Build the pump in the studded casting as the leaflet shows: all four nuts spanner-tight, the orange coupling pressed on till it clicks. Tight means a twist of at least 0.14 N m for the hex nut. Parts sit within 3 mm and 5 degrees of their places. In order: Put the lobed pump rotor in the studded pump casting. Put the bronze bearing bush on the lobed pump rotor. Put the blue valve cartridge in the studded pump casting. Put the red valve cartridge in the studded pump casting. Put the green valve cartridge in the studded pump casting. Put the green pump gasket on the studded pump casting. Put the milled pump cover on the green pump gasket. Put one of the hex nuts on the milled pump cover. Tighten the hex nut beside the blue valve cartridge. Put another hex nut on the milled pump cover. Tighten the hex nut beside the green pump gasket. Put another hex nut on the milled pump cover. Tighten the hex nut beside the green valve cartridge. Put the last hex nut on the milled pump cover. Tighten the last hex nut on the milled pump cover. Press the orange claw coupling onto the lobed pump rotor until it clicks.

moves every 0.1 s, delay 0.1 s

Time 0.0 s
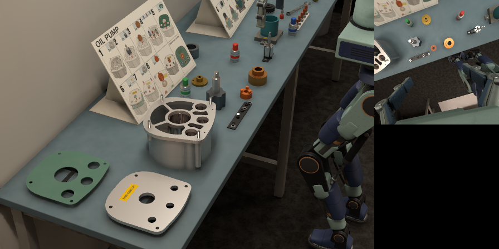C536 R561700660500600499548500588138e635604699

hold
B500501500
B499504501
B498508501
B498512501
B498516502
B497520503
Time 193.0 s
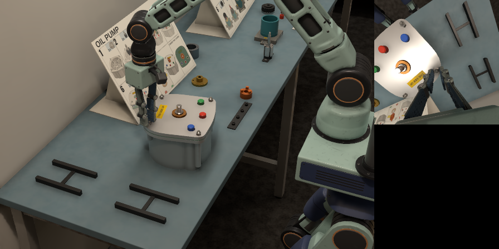C536 R468737583500600499437499422019e541622569

hold
R500500500500501500488
R500500500500503500500
R500500500500507500500
R500500500500515499500
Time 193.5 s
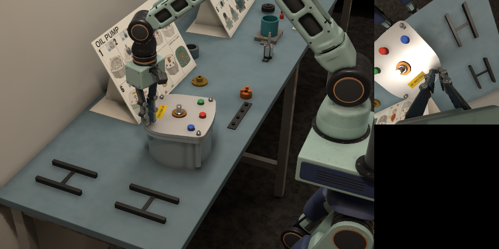C536 R468737582500600499436499423013e542621569

R500500500500523499500
R501500501500536500500
R501501501501547500500e497500484
R501501501501551500500
R501501500501551500500
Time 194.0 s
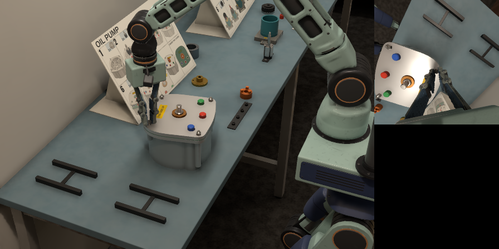C536 R468737582500600499405499469012e541621565

R501501500501552499500
R500501500501552499500
R500501501501552500500
R500501501500553500500e496503484
R500501500500553500500
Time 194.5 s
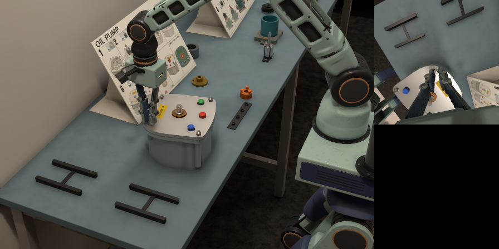C536 R469737582500600500420500560012e540622558

R500501500501552500500
R500501500501552500500
R500501501501553500500
R500501501501552500500
R500501501500553500500e494507483
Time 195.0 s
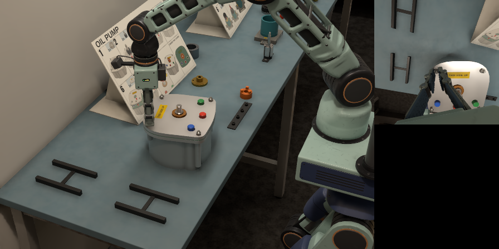C536 R469737582500600499506501600012e538624550

R500501501500553500500
R500501501501552499500
R500501501501552499500
R500501501501552500500
R500501501501553500500
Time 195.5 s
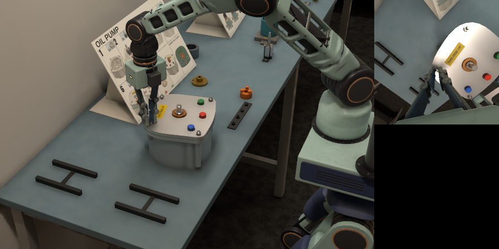C536 R469738581500600499586500550012e535627542

R500501501501552500500e494511482
R500501501501552500500
R500501501501552500500
R500501501501553500500
R500501501501549500500e494513484
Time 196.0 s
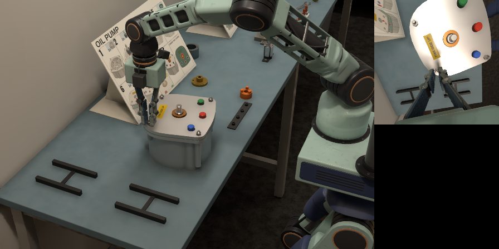C536 R468738581500600499590500456012e532632533

R500501501501531500500
hold
hold
R501501501500500499500
hold
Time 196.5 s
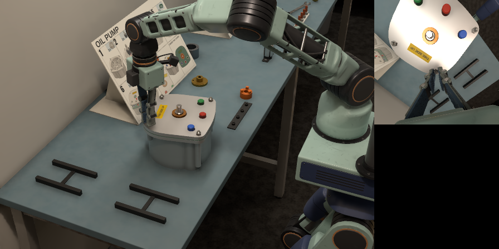C536 R468738581500600499560500420012e531636529

hold
R501500501501500500510
R501499501501500500509
hold
R500500500500496500500
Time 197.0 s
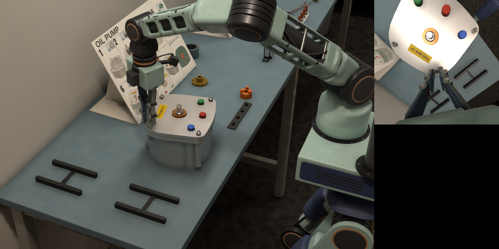C536 R468738581500600500560500420019e531636529

R500501499499478500500
R500500499499458500500
R500500500500448500500
R501500500500446500500e505490513
R501500500500446499500
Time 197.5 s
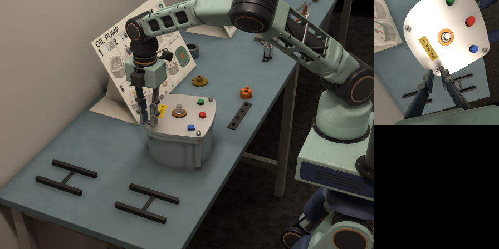C536 R468738581500600499592500460021e533632534

R501500500500447499500
R500499501499447500500
R501500500499447500500
R500500500500448500500e505493514
R500500500500447500500
